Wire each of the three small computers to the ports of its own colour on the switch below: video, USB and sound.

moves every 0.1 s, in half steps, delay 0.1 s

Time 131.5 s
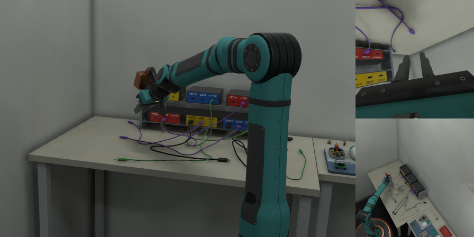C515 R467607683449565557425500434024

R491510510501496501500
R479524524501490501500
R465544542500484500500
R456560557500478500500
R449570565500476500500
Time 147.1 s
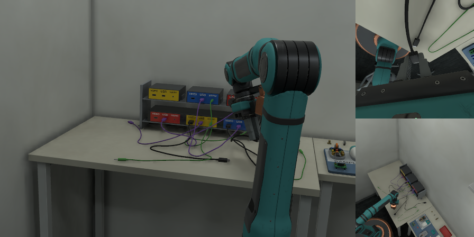C515 R570611621529591471571500570018

R492452580496422493500
R490464590499422496500
R489472595499422498500
R488474598500422500500
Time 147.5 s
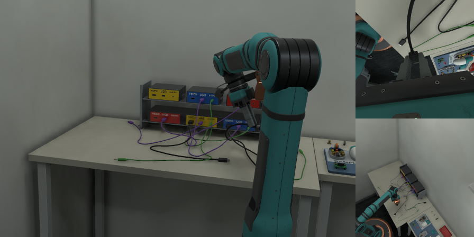C515 R569603634542589483537500593018

R487476599502422499500
R485476600502422500500
R485476598502422500500
R483478600502422500500
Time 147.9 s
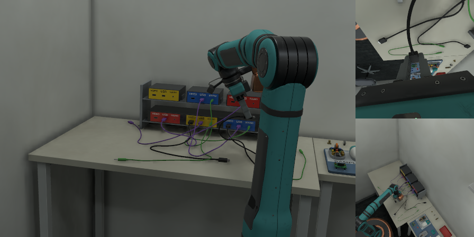C515 R567600649545589501496501600018

R482478601502422500500
R482476600502422500500
R481476599502422501500
R481478599502422501500
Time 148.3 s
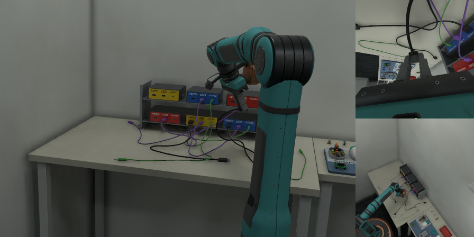C515 R564597665541589519455501589019

R482478598503422499500
R480476596503422500500
R479476596503422500500
R479480598503424500500
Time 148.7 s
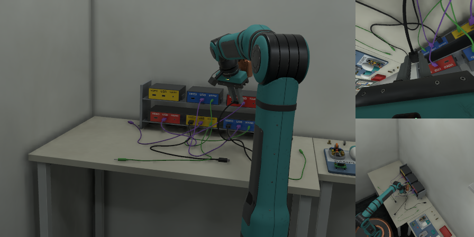C515 R561593680530589534423501563019

R482492600503428500500
R488508602503436501500
R499532598501454502500
R508552588
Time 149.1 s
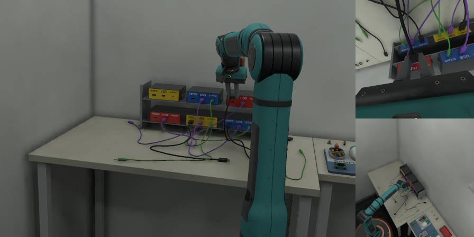C515 R558593696515589543405502530019

R512556571
R511548553
R508528533
hold
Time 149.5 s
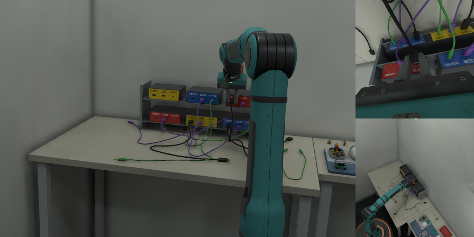C515 R560601708511589544403501523019

hold
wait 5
R501496498
hold
hold
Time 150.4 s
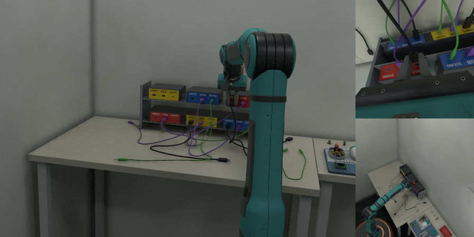C515 R560602709511589544403501523019

R502498501502500500500
R501498506504498499500
R502498510
R503498512
R505496511
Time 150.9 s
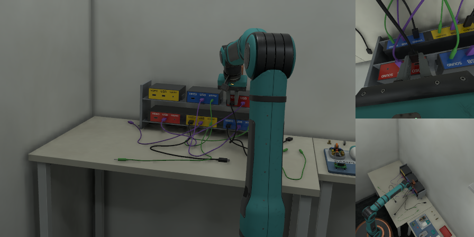C515 R560602710511588546403501522019

R505496513
R505496513
R505496515
R506496519
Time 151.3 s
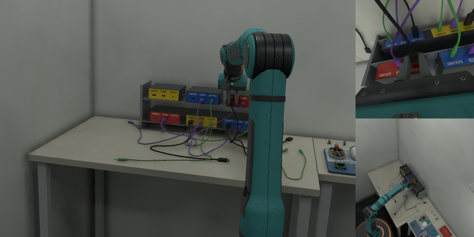C515 R561602712511589545402501522018

R507496521
R507496523
R508498525
R506496519
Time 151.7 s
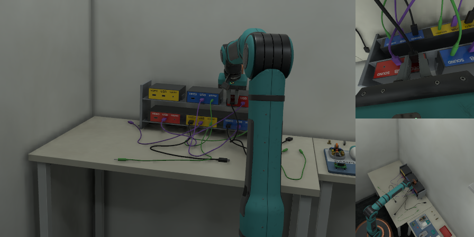C515 R561602714511589544402501522019

hold
R505498511
R503498503
R502498501
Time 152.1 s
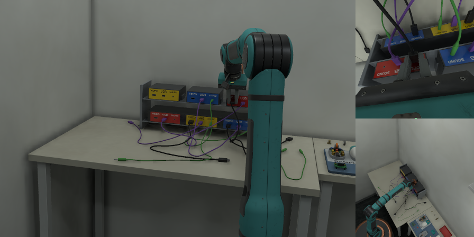C515 R561602714511590543403501523018

hold
hold
hold
R501496498500500500500
hold
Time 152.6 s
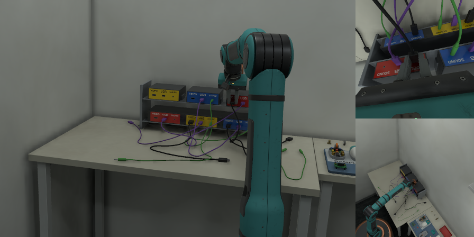C515 R561602714511589544403501523018

hold
hold
hold
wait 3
R501496496500500500510
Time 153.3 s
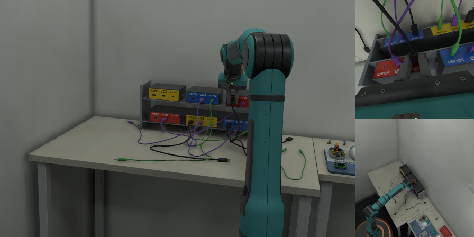C515 R561602714511589544403501522018

hold
hold
hold
R499494496
R498482484504500501500
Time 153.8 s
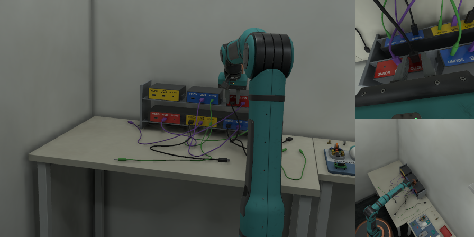C515 R561602713511589544403501522028

R493466463
R489454425
R493454397504500499500
R537478401512502497500
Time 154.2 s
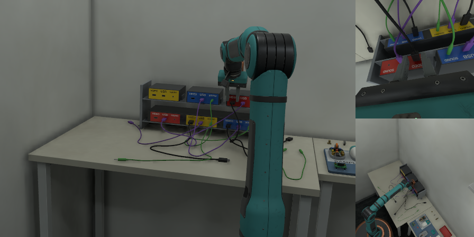C515 R560597707511588546403500522028

R588504428519504496500
R634528467525504494500
R658540498527506494500
R666544513529506493500
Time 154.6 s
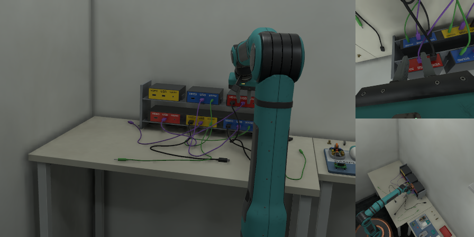C515 R573598697513583554403500524028

R668546520531506492500
R669548522531506492500
R664552525528506490500
R650560528527506491500
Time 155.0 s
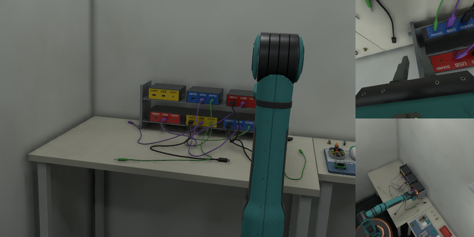C515 R598606700517573566404499526028

R631566530523506492500
R593566528
R557556525
R527536515
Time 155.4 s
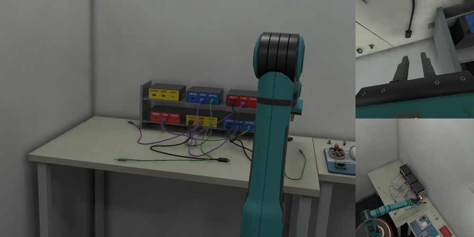C515 R617616705521565573404499529028

hold
R502506501502500499500
hold
hold
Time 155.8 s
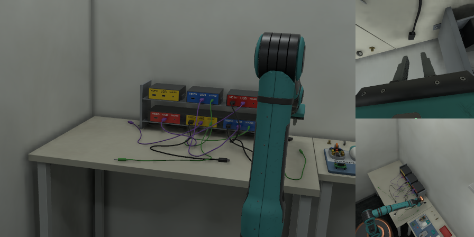C515 R620619706522564573404499529028

hold
R493500483500504500491
R485502463500508500500
R473504433500516500500
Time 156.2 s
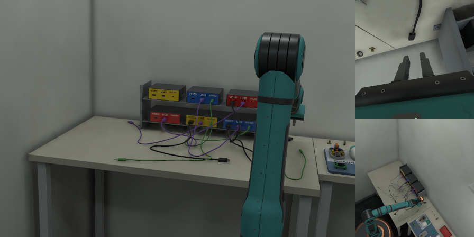C515 R619620705523564573405499530019

R464508409500520500500
R459512392500524500500
R455514385500526500500
R455514385499526498500
